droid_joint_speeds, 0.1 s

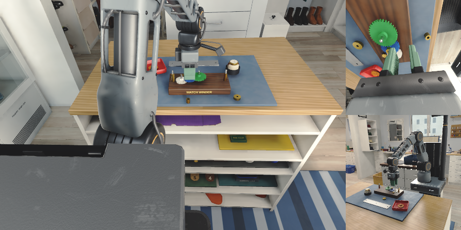R joints 17 15 113 0 52 -108, 447 -120 91, 0 0 -100, -100 -1 0, 26. Torso joints 457. Base. Camera -208 -115 503, 73 7 -68, 5 -100 -5

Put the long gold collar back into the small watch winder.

[0.12, -0.27, 0.69, 0.00, -0.42, -0.12, 0.73, 0.000, 0.000, 0.000, 0.00]
